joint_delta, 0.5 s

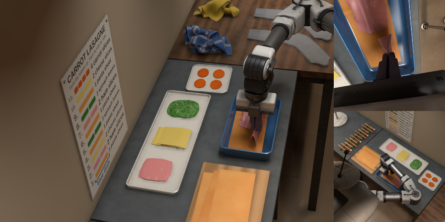R joints 54 86 -92 133 -95 93 -11, 581 72 874, 0 -2 -100, -100 0 0, 3. Torso joints 639. Base. Camera 404 1284 1980, 27 -72 -64, -96 -28 -9

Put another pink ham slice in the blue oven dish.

R476487469422469476448498
